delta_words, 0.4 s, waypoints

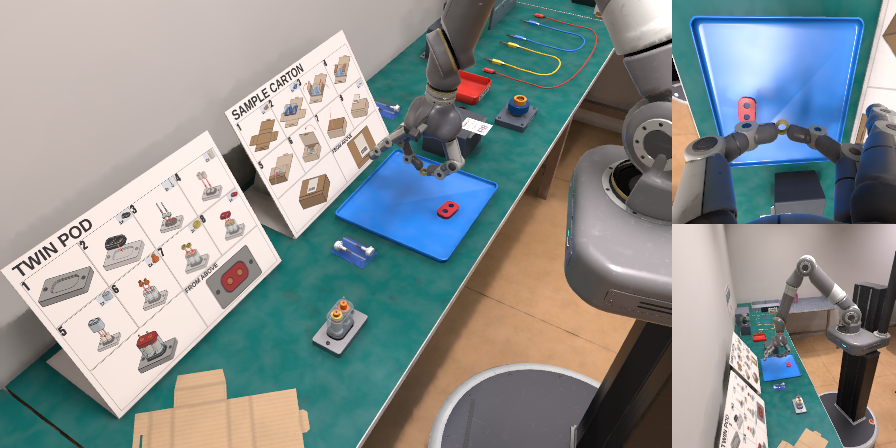R 181 786 1009, -9 100 -1, -80 -7 60, 10, tips 0 -20 158, 30 111 168, 0 14 160, -30 110 168. Camera 880, -1 68 73, 100 1 0

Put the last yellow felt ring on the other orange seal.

R left 65 up 23 near 128 tipnear 4 ccw 2 tipleft 2 close 10t500502499i500500500m500497499r500500500
